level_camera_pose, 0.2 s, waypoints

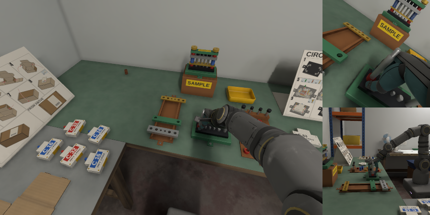R 165 498 422, -25 96 9, 24 -3 97, 13, tips 12 21 105, 14 55 106, 6 38 54. Base. Camera 1345, 0 69 73, 100 0 0
R541624356475596509524497597013t500500500i500500500m500500500 B500500500

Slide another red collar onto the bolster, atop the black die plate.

R541618356475596509524497597020t500495500i500506500m500500505
